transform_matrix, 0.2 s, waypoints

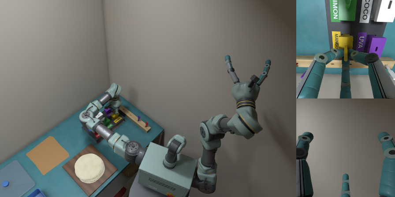R 229 -145 982, 96 21 18, 27 -86 -44, 142, tips 0 -82 147, 71 41 147, -71 41 147. L 397 518 135, -5 1 -100, -20 98 2, 5, tips 0 12 147, 10 -5 147, -8 -4 146. Base. Camera -511 -8 1533, 62 19 -76, 37 -93 7
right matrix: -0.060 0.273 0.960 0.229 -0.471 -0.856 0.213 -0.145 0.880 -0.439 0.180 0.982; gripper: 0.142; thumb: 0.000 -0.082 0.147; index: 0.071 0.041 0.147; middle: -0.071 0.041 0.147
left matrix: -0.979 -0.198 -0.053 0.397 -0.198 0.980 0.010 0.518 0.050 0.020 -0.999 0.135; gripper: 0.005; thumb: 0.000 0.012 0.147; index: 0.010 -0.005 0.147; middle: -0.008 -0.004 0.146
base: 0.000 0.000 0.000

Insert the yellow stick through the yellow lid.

right matrix: -0.061 0.273 0.960 0.230 -0.470 -0.856 0.214 -0.145 0.880 -0.439 0.181 0.982
left matrix: -0.979 -0.197 -0.053 0.397 -0.198 0.980 0.010 0.518 0.050 0.020 -0.999 0.134; gripper: 0.010; thumb: 0.000 0.015 0.146; index: 0.013 -0.006 0.146; middle: -0.011 -0.006 0.145
